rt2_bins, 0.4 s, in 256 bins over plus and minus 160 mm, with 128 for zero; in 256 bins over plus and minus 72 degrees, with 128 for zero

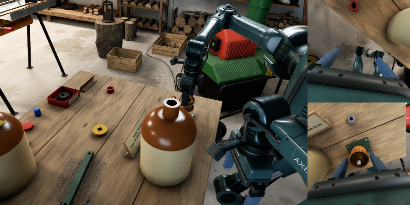R 379 -255 122, 1 -1 -100, -50 -86 0, 66. L 358 202 200, 0 0 -100, 0 -100 0, 110. Base. Camera 589 525 665, -8 -81 -58, -100 7 4

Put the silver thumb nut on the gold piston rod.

0 128 127 140 128 128 128 103 128 128 128 128 128 128 0 128 128 128
